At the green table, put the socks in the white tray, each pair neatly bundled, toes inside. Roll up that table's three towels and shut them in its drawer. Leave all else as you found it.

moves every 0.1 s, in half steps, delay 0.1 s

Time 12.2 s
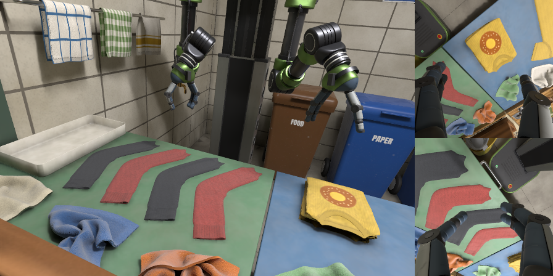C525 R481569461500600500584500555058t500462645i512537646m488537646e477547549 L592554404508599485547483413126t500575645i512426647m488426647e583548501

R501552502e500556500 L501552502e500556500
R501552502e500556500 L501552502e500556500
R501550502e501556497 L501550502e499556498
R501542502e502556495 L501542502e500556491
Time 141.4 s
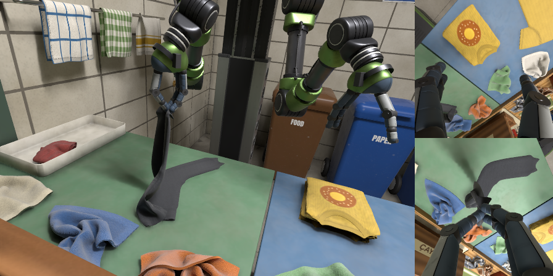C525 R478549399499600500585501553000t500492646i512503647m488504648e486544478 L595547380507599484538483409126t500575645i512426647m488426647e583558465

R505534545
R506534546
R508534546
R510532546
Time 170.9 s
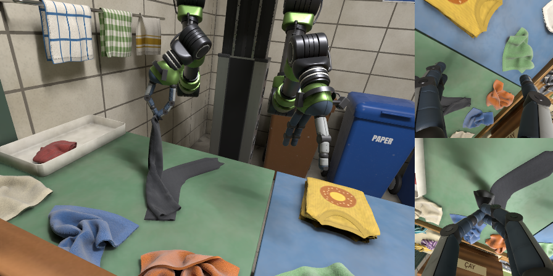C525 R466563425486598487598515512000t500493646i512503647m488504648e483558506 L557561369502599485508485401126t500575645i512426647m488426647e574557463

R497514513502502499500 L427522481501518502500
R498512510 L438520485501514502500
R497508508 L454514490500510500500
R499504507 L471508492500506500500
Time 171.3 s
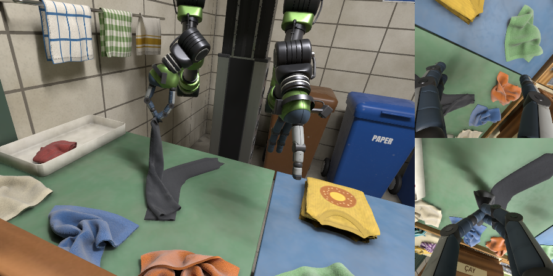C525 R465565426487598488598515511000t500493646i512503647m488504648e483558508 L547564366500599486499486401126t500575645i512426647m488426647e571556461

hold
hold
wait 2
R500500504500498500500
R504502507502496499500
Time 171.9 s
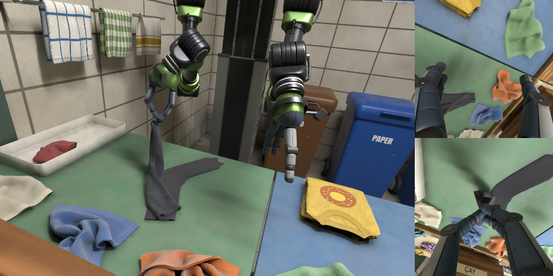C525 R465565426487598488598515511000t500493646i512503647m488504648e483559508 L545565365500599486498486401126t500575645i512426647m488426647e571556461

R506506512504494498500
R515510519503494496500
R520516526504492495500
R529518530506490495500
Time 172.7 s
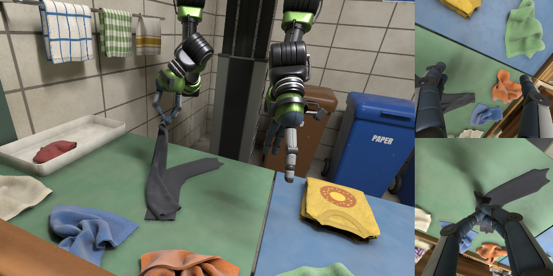C525 R473570433492599492597510521000t500493646i512503647m488504648e483560515 L545565365500599486498486401126t500575645i512426647m488426647e571556461

R552524518505480493500
R551524516505482493500
R550526515506484495500
R548528514506486495500
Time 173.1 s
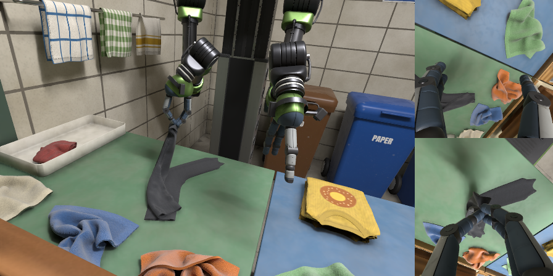C525 R481574435496600495595505532000t500493646i512503647m488504648e484561518 L545565365500599486498486401126t500575645i512426647m488426647e571556461

R548530514506486495500
R547532512504486495500
R547534512504486495500
R546534510504488498500
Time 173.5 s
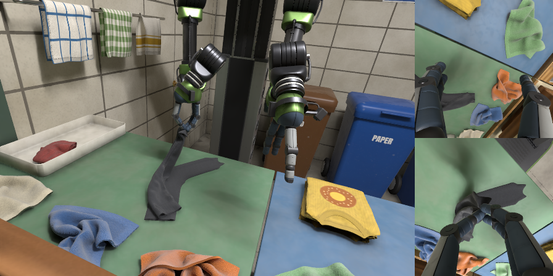C525 R489579437499600498592502539000t500493646i512503647m488504648e484561520 L545565365500599486498486401126t500575645i512426647m488426647e571556461

R544536511504488498500
R541538510502488499500
R540540511501490497500
R540540511500490500500
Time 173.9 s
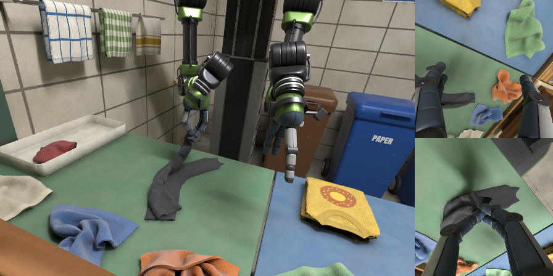C525 R496585438499600500589501546000t500493646i512503647m488504648e485561522 L545565365500599486498486401126t500575645i512426647m488426647e571556461

R537542510500490500500
R534542509500490500500
R529538508
R523532506499494498500
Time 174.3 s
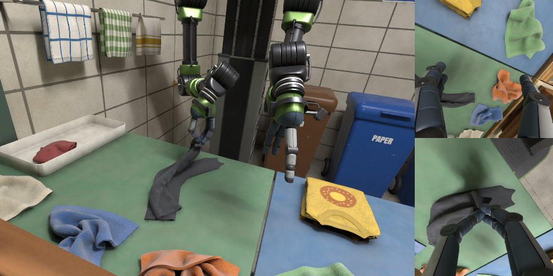C525 R502592440499600500586501550000t500493646i512503647m488504648e484562525 L545565365500599486498486401126t500575645i512426647m488426647e571556461

R516522505
R511514503
hold
hold
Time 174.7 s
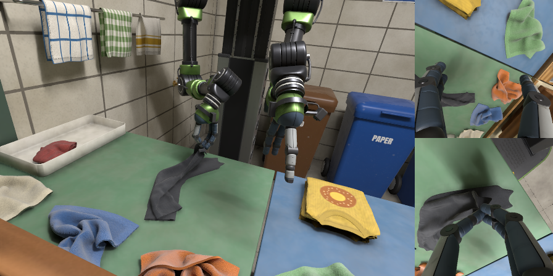C525 R504596440500600500585500552000t500493646i512503647m488504648e484562525 L545565365500599486498486401126t500575645i512426647m488426647e571556461

hold
hold
R502504504
R503508505
R508520507500498500500
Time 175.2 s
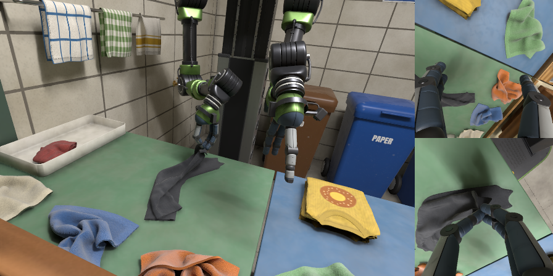C525 R505597440500600500585500552000t500493646i512503647m488504648e484562526 L545565365500599486498486401126t500575645i512426647m488426647e571556461

R513528507
R515536508500496500500
R517540507
R518540509
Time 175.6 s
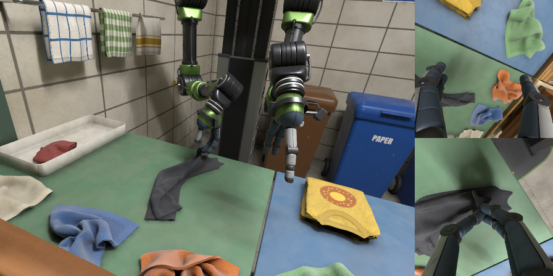C525 R507602441500600500585500553000t500493646i512503647m488504648e484562527 L545565365500599486498486401126t500575645i512426647m488426647e571556461

R520540508
R520540508
R517540507
R514532506
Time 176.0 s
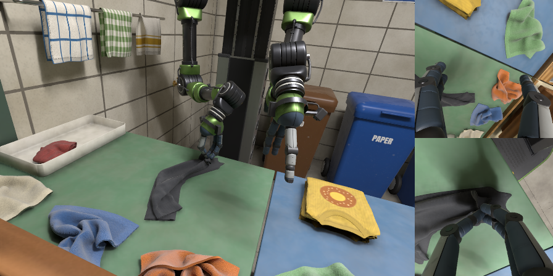C525 R510609442500600500584500554000t500493646i512503647m488504648e484562527 L545565365500599486498486401126t500575645i512426647m488426647e571556461

R509522504
hold
hold
R501500502
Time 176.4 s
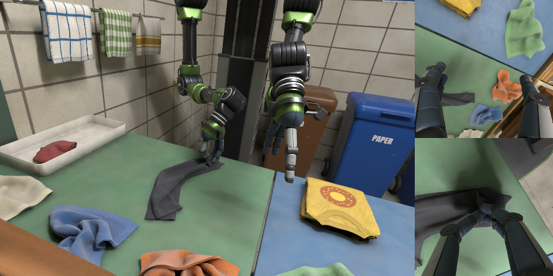C525 R511612442500600500584500554000t500493646i512503647m488504648e484562527 L545565365500599486498486401126t500575645i512426647m488426647e571556461

R501500502
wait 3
R505498504
R508498507t500506496i500497497m500496497
R511496508t500493499i500510499m500509499
R512496510t500485499i500517499m500518499
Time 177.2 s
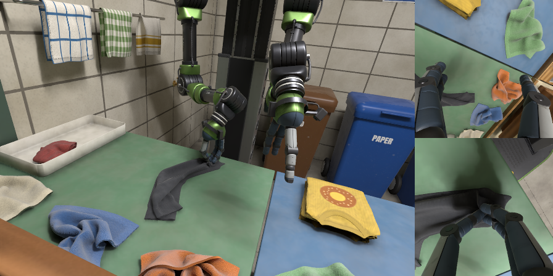C525 R512612443500600500584500554000t500492645i512503647m488504647e484562527 L545565365500599486498486401126t500575645i512426647m488426647e571556461

R512496510t500483500i500520500m500519499
R512496510t500488501i500514501m500513500
R512496510t500495501
R512498510i500502500
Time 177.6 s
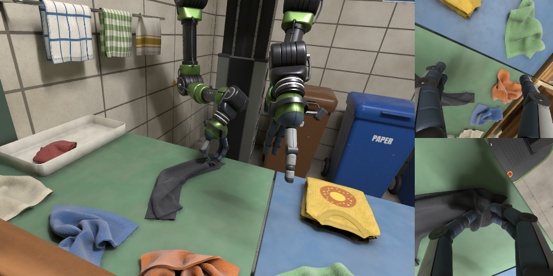C525 R514611444500600500584500554029t500476645i512522646m488522646e485562527 L545565365500599486498486401126t500575645i512426647m488426647e571556461

hold
hold
hold
hold
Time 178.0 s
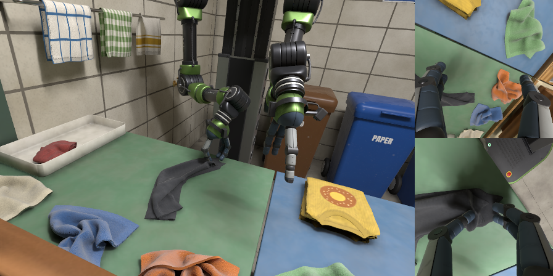C525 R516611445500600500584500554030t500476646i512523646m488523646e485562527 L545565365500599486498486401126t500575645i512426647m488426647e571556461

R499500503
R498504501
R498508501
R497510499
R497510499
R497508499
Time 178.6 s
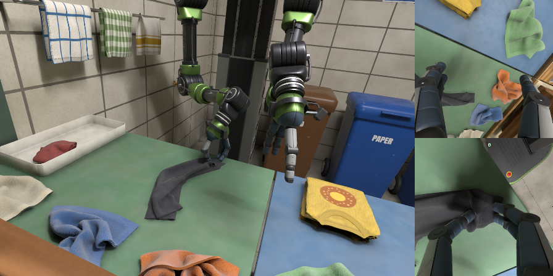C525 R515612445500600500584500554030t500476646i512523646m488523646e485562527 L545565365500599486498486401126t500575645i512426647m488426647e571556461

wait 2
R499502503
hold
Rt500499500
hold
Rt500505500i500496500m500496500 L499498503
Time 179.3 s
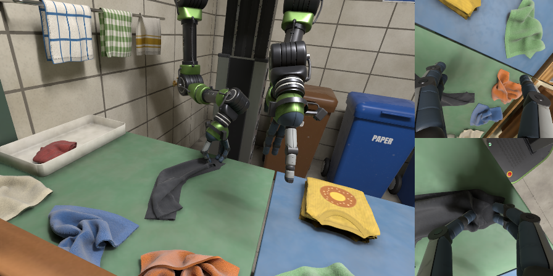C525 R515613444500600500584500554029t500477645i512523646m488523646e485562527 L545565365500599486498486401126t500575645i512426647m488426647e571556461

R496500502
Ri500496500m500496500
R496502500t500505500i500496500m500496500
R496502500t500505500i500496500m500496500
R496502500t500505500i500496500m500496500
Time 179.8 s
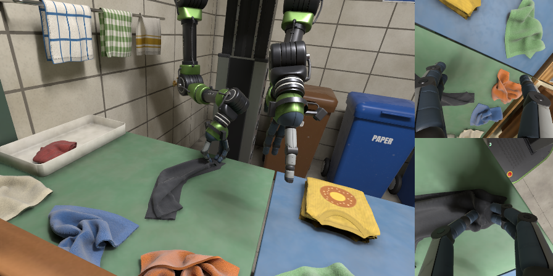C525 R514613444500600500584500554019t500482645i512518646m488518646e484562527 L545565365500599486498486401126t500575645i512426647m488426647e571556461

R496500500t500505500i500496500m500496500
R496500500t500504500i500496500m500496500
R496500500t500504500i500495500m500496500
R496502500t500504500i500495500m500496500
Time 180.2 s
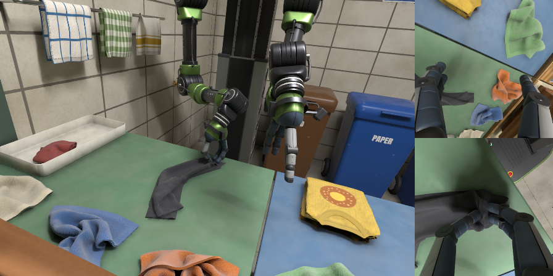C525 R514613444500600500584500554009t500488645i512514646m488514646e484562527 L545565365500599486498486401126t500575645i512426647m488426647e571556461

Rt500504500i500495500m500496500
Rt500504500i500495500m500495500
R498500501t500504500i500495500m500495500
Rt500504500i500495500m500495500
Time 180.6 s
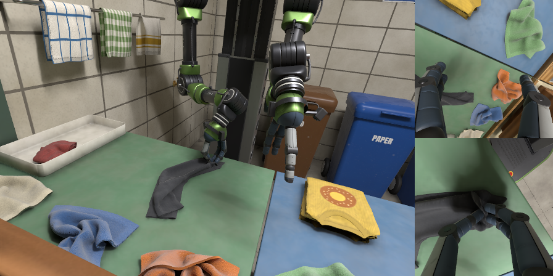C525 R513613444500600500584500554000t500492645i512509647m488509647e484562527 L545565365500599486498486401126t500575645i512426647m488426647e571556461

Rt500505500i500494500m500495500
Rt500501500i500493500m500494500
Ri500493499m500493499
Rt500504498i500495497m500496498
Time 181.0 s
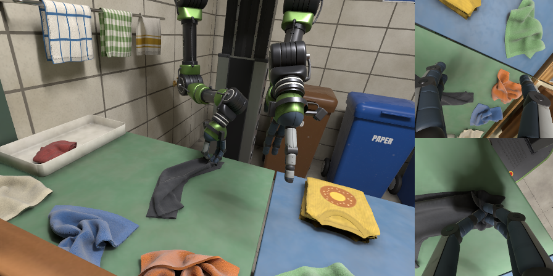C525 R513613443500600500584500554000t500492646i512506649m488506648e484562527 L545565365500599486498486401126t500575645i512426647m488426647e571556461

Rt500509497i500492496m500494497
Rt500513494i500490494m500491495
Rt500514494i500488495m500489495
R499500503501500497500
R498496501502500495500
R496488500507500487500
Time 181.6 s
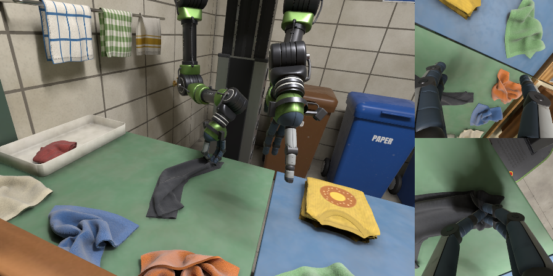C525 R513613443501600500584499554000t500493646i512506648m488506647e484562527 L545565365500599486498486401126t500575645i512426647m488426647e571556461

R495480498512500480500
R492476497519500472500
R488476495521500467500
R485480492524500463500
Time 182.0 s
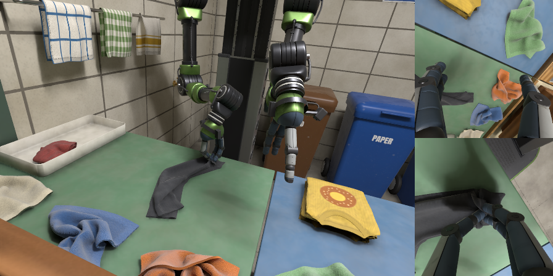C525 R512610443514599509583483553000t500493646i512506648m488506647e484562526 L545565365500599486498486401126t500575645i512426647m488426647e571556461

R481482490523500461500
R480484488525500460500
R477488487525500460500
R475494486525500462500
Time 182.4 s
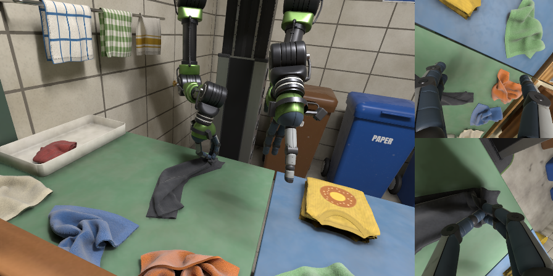C525 R510607441535591522577458549000t500493646i512506648m488506647e483561521 L545565365500599486498486401126t500575645i512426647m488426647e571556461

R474500484524500463500
R472504485524500463500
R472508485523500461500
R475510486522500464500
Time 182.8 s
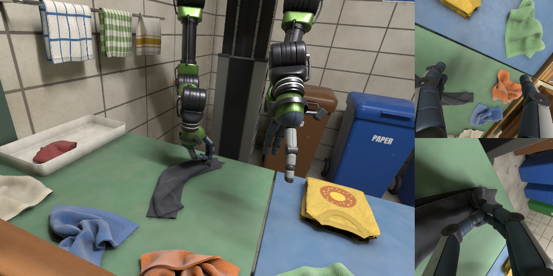C525 R506607439553578534566437541000t500494646i512506648m488506647e482560513 L545565365500599486498486401126t500575645i512426647m488426647e571556461

R478514489517500468500
R485512492513500477500
R492510497509500486500
R496506500
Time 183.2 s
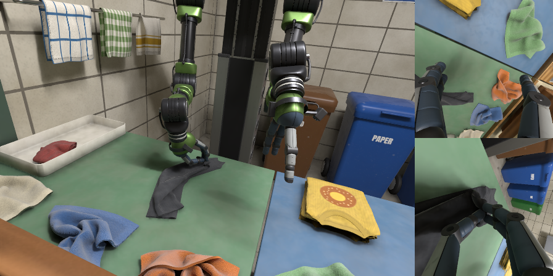C525 R503609437564565541555424535000t500494646i512506648m488506647e479558507 L545565365500599486498486401126t500575645i512426647m488426647e571556461

hold
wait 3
Rt500510495i500491495m500493496
Rt500500498i500500497m500501498
Rt500490499i500509498m500510499
